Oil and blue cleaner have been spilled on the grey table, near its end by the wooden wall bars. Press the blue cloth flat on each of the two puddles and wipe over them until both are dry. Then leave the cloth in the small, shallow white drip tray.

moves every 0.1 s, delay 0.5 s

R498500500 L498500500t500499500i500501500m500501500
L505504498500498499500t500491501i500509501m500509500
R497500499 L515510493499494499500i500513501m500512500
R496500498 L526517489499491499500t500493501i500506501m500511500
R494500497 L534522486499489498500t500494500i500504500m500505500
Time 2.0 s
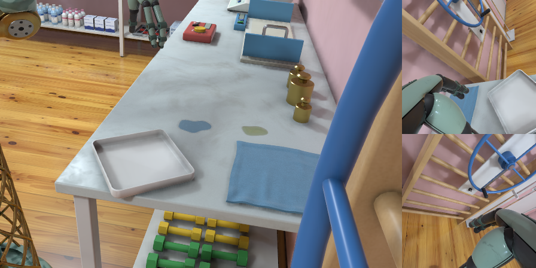C532 R426556361500600500558500419081t513490603i518589604m503590605e360508359 L480558432500600500442500581080t513510603i518411604m503411605e431504417

R492500496 L538525483498487497500m499500500
R490500495 L539525483498486497500t500487501i500509500m500502500
R489500494 L539525484499486497500t500496500i500501500
R488500494 L539525483498486496500t500501500m500501500
R488500494 L539525483498486496500
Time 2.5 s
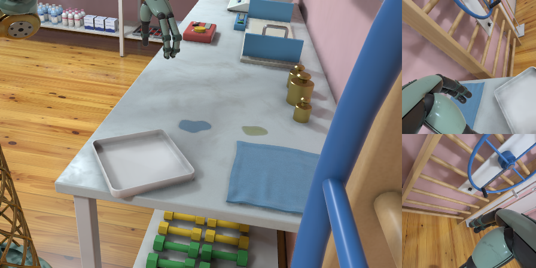C532 R425556360500600500558500419081t513490603i518589604m503590605e359508358 L492565428501600499432501574065t513500605i518422606m503423605e438509414

R488500493 L539525483498486497500
R488500493 L538525483498486497500
R488500493 L535523484498486496500
R489500494 L532522486498487496500
R489500494 L529521487499489497500
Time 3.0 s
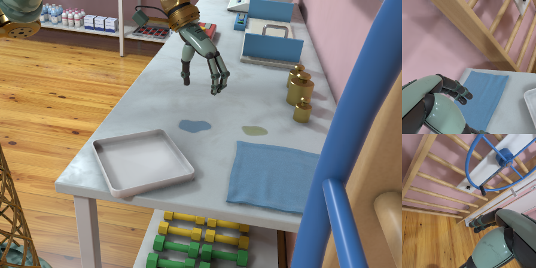C532 R421556357500600500558500419081t513490603i518589604m503590605e354508356 L512578419505600497417506556057t513495605i518425606m503424605e447518409

R490500495 L527524488499493497500
R492500496 L526529489499497498500
R494500497 L522529491
R495500498 L516525493
L509516496
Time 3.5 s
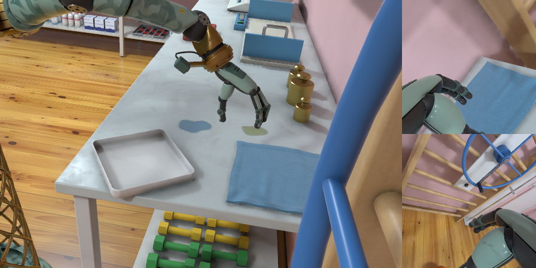C532 R415556353500600500558500419081t513490603i518589604m503590605e347509352 L534593410510599497406510531059t513496605i518425606m503424605e458536407

L501506499
hold
L497499500
hold
hold
